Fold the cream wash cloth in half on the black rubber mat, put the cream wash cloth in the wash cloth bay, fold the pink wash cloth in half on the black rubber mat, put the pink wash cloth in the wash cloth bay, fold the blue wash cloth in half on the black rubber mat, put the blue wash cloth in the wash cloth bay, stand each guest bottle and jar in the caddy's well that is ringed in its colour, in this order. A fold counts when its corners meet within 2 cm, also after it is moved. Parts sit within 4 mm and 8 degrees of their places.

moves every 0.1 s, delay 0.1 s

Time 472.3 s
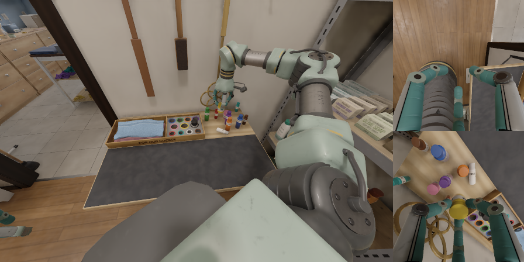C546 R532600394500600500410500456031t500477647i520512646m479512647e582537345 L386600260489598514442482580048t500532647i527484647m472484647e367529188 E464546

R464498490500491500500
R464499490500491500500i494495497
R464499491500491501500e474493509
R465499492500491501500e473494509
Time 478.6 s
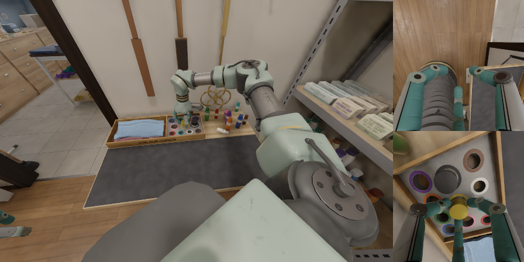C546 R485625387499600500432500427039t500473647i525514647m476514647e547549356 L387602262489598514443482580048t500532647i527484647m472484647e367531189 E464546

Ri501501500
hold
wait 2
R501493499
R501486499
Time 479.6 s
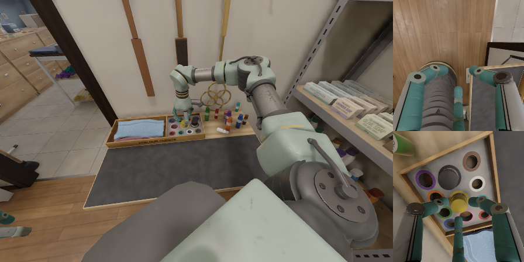C546 R486618387499600500432500427044t500470647i526515647m474515647e548545356 L387602262489598514443482580048t500532647i527484647m472484647e367531189 E464546

R520469510502503500500t500505498i495497498m506497498
R527473514503504500500t500503500i497499500m502499500
R534480518505505501500t500503499i497498499m504498499
R538487520505506501500t500501501i499500501m500500501
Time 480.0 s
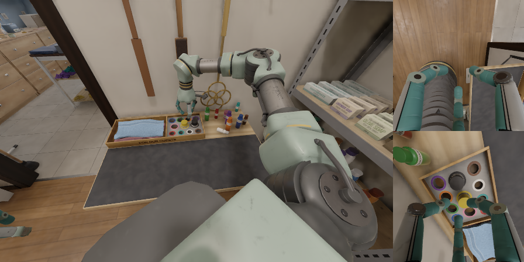C546 R489604385499600503430502429037t500473646i523513646m477513646e552535349 L385597254489598514442482579048t500532647i527484647m472484647e366526181 E464546

R540493521505506501500t500502499i497498499m503498499
R539496522505506501500t500502501i499499501m501500501
R538498521505506501500t500502499i497498499m503498499
R536499520505505501500t500501501i499499501m501500501
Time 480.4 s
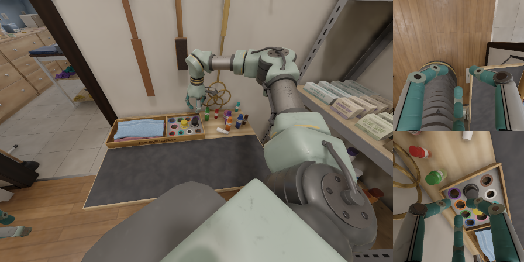C546 R501603392498600509425504434032t500476646i521512646m479512646e561535347 L385597254489598514442482579048t500532647i527484647m472484647e366526181 E464546

R533499518505505501500t500502499i497498499m503498499
R530499516505504501500t500501501i500500501m500500501
R525498513504504500500t500502499i497498499m503498499
R521499511503503500500t500500501i501501501m499500501e509499497
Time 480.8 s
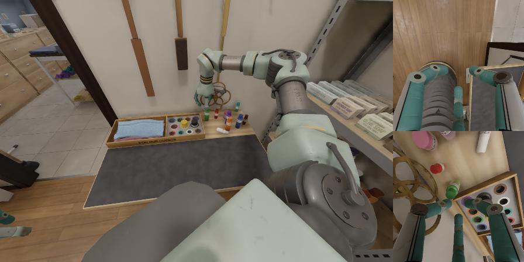C546 R511603398498599514422507438029t500477646i519511646m481511646e568537346 L385597254489598514442482579048t500532647i527484647m472484647e366526181 E464546

R514498506502502500500m499500500
hold
R503498500
hold
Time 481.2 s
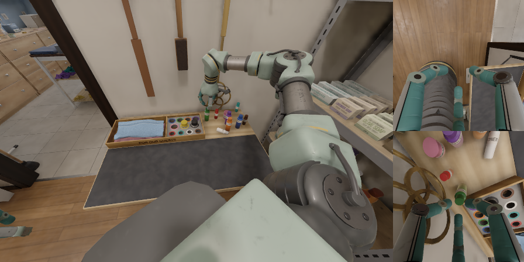C546 R517606405498599516420508440030t500477647i520512647m480511646e572539350 L386600260489598514442482580048t500532647i527484647m472484647e367529188 E464546

hold
hold
hold
R499498499
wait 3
R500499499
hold
hold
R501501500
